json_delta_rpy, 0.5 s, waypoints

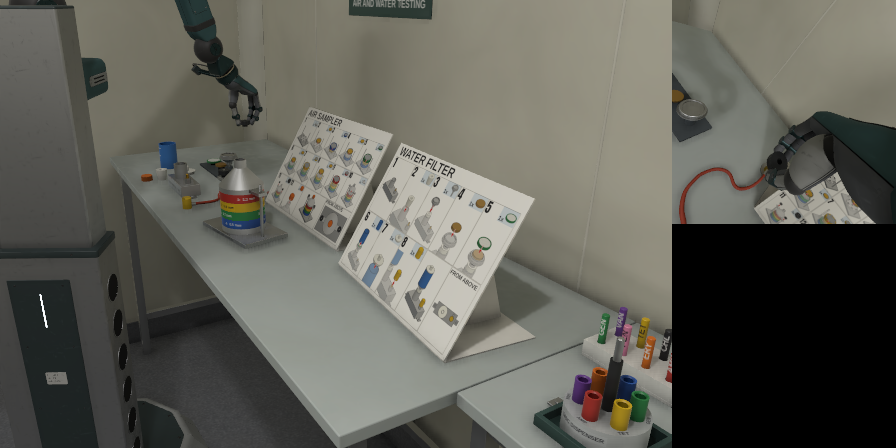R 411 -386 1077, -1 0 -100, 65 -76 0, 22, tips 16 27 124, 23 65 125, 6 64 125. Base. Camera -1318 -602 1412, 93 -3 -36, -3 -100 0

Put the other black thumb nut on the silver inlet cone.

{"arm": {"position": {"x": -2.0, "y": -0.2, "z": 0.9}, "rotation": {"roll": 0.1, "pitch": -0.2, "yaw": 0.1}, "grip": 0.08, "thumb": {"thumb_x": 1.7, "thumb_y": 15.1, "thumb_z": -4.1}, "index": {"index_x": -1.3, "index_y": -8.3, "index_z": -2.2}, "middle": {"middle_x": -0.2, "middle_y": -6.5, "middle_z": -2.3}}, "base": {"forward": -130.0, "left": 17.1, "turn_left": -15.7}}
